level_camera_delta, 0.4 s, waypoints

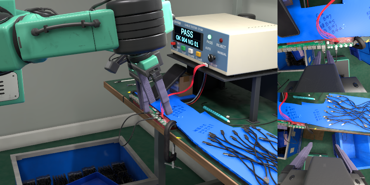R 48 374 990, 31 94 15, 43 0 -90, 79. L 14 476 1233, 13 99 6, 40 0 -92, 18. Camera 497, 0 33 94, 100 1 0

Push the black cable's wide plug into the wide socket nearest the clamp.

R500500500 L493471501
